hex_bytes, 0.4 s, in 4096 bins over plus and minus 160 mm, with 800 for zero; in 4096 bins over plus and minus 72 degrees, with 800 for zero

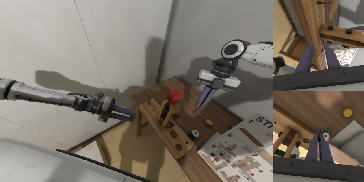R 315 389 263, -12 96 -24, 88 -1 -48, 6. L -21 460 238, 90 44 -4, 44 -86 25, 33. Base. Head 15 47. Camera 562, 0 73 68, 100 0 0

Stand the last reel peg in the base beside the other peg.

77A29F9228078067FDFF1800800800800800800BD9800800800800800
